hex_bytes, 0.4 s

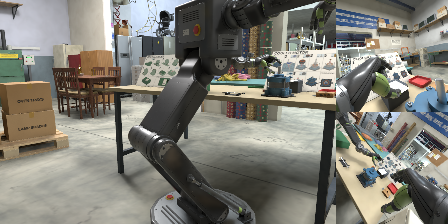R 647 -138 1174, 7 94 35, 18 -35 92, 88, tips 15 -5 124, 21 99 126, 4 98 126, -13 99 122, -28 99 105. L 652 27 1586, 81 55 -21, -58 70 -41, 45, tips 15 -5 125, 15 -87 126, 6 -44 75, -10 -40 66, -21 -39 60. Base. Camera 968, 0 18 98, 100 1 0

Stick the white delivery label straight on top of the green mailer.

7FE7FC7FF80080080015D80080080080080080080080080080080080080080080075680999575E83F820C727FF75680280189A802800800800800800800800800800800800800
